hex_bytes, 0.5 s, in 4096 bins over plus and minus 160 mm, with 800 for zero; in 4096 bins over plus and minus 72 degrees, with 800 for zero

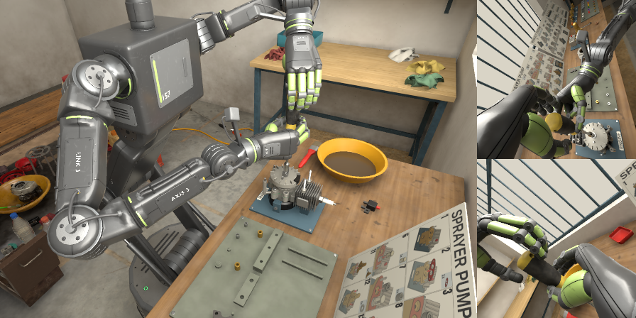R 120 375 656, 36 2 93, 93 1 -36, 19, tips 15 33 124, 23 68 125, 6 66 125, -10 43 56, -22 42 51. L 118 315 658, 0 100 0, -1 0 100, 58, tips 15 -11 124, 21 -83 125, 4 -83 125, -12 -84 122, -28 -86 109. Base. Camera 1476, -1 60 80, 100 2 0

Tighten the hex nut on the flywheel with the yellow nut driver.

7BE7F0805800800800F488008008008008008008008008008008008008008008007FE803847800800800660800800800800800800800800800800800800800800800800800800
